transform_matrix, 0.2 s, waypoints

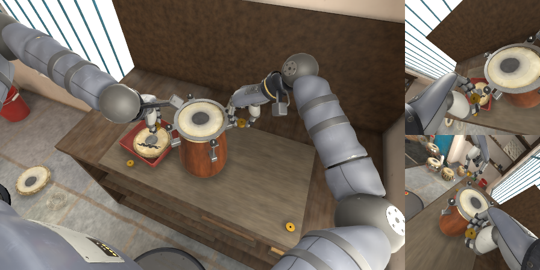R 563 -115 287, 0 0 -100, -7 100 0, 19, tips 15 29 124, 24 62 125, 6 64 125, -10 41 56, -21 41 52. L 438 103 307, 1 0 -100, -88 -48 -1, 19, tips 15 -28 124, 24 -63 125, 6 -61 125, -10 -41 57, -21 -39 52. Base. Camera 143 -209 789, 53 29 -80, 43 -90 -4
right matrix: -0.998 -0.067 0.000 0.563 -0.067 0.998 0.000 -0.115 0.000 0.000 -1.000 0.287; gripper: 0.019; thumb: 0.015 0.029 0.124; index: 0.024 0.062 0.125; middle: 0.006 0.064 0.125; ring: -0.010 0.041 0.056; little: -0.021 0.041 0.052
left matrix: 0.482 -0.876 0.010 0.438 -0.876 -0.482 -0.001 0.103 0.006 -0.008 -1.000 0.307; gripper: 0.019; thumb: 0.015 -0.028 0.124; index: 0.024 -0.063 0.125; middle: 0.006 -0.061 0.125; ring: -0.010 -0.041 0.057; little: -0.021 -0.039 0.052
base: 0.000 0.000 0.000

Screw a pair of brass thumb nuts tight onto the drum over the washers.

right matrix: -0.941 -0.339 -0.001 0.593 -0.339 0.941 0.001 -0.086 0.000 0.001 -1.000 0.306; gripper: 0.004; thumb: 0.016 0.045 0.119; index: 0.022 0.054 0.123; middle: 0.006 0.056 0.122; ring: -0.010 0.042 0.056; little: -0.021 0.042 0.051
left matrix: 0.501 -0.865 0.002 0.457 -0.865 -0.501 -0.006 0.086 0.006 0.001 -1.000 0.326; gripper: 0.004; thumb: 0.016 -0.045 0.119; index: 0.023 -0.055 0.123; middle: 0.006 -0.053 0.122; little: -0.021 -0.040 0.052
